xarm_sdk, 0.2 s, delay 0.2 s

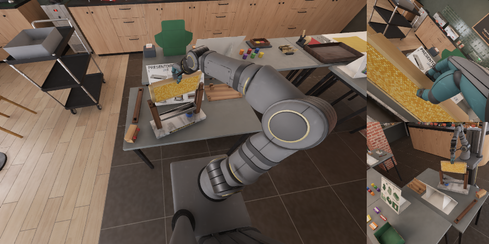R 510 105 382, 13 13 -98, 94 30 16, 16, tips 12 24 104, 18 53 105, 3 53 105. Base. Camera 10 148 770, 54 -8 -84, -15 -99 0
arm.set_servo_cartesian([510.1, 105.4, 381.6, 170.6, -4.5, 108.4])
arm.set_gripper_position(172)
arm.move_thumb(12.2, 24.3, 104.0)
arm.move_index(17.9, 53.3, 105.1)
arm.move_middle(3.3, 53.3, 105.0)
base.move(0.0, 0.0, 0.0)

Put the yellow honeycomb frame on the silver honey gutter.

arm.set_servo_cartesian([497.9, 101.5, 382.3, 170.5, -4.6, 108.4])
arm.set_gripper_position(15)
arm.move_thumb(13.9, 47.3, 95.0)
arm.move_index(17.2, 40.3, 100.6)
arm.move_middle(4.1, 41.6, 99.4)
base.move(-0.2, 0.1, 0.0)
